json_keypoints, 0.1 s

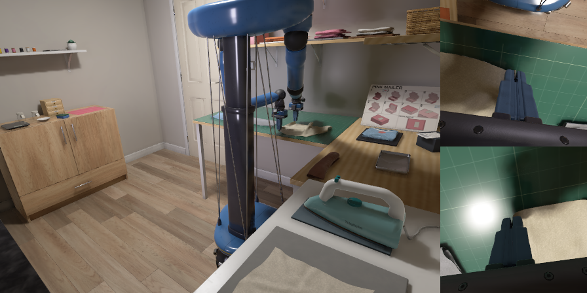R 592 1 839, 0 0 -100, 0 -100 0, 2. L 343 2 840, 0 0 -100, 0 100 0, 2. Base. Camera -1204 -821 1380, 70 62 -36, 65 -76 -6
{"right": {"points": [591.1, 1.1, 959.1, 591.5, 11.6, 839.1, 591.5, -10.3, 839.2]}, "left": {"points": [343.4, 2.3, 959.8, 343.3, 13.5, 839.8, 343.3, -8.7, 839.8]}, "base": [0.0, 0.0, 0.000]}

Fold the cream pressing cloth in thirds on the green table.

{"right": {"points": [591.3, 1.1, 966.8, 591.7, 10.8, 846.8, 591.7, -9.5, 846.8]}, "left": {"points": [343.6, 2.3, 967.5, 343.4, 12.4, 847.5, 343.5, -7.6, 847.5]}, "base": [0.2, 0.0, 0.000]}
